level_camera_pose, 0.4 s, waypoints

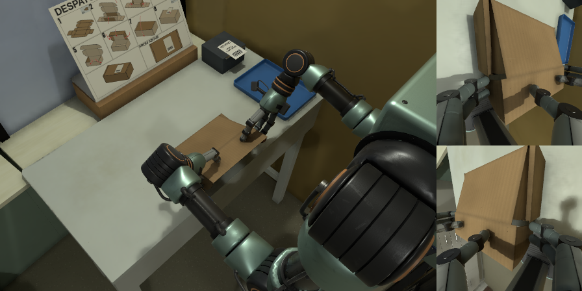R 115 823 660, -47 80 -37, 53 59 62, 66, tips 0 -42 146, 12 41 147, -12 41 146. L -9 822 532, 36 81 47, 61 -58 54, 66, tips 0 42 146, 12 -41 146, -12 -41 146. Base. Camera 926, 2 80 60, 100 -3 0
R529706415453580463553559562066t500500500i500500500m500500500 L498706383536581547561442554066t500500500i500500500m500500500 B500500500

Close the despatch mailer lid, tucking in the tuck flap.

R530715413454581463554559561066i500499500m500499500 L499714382536580547560441554066m500501500
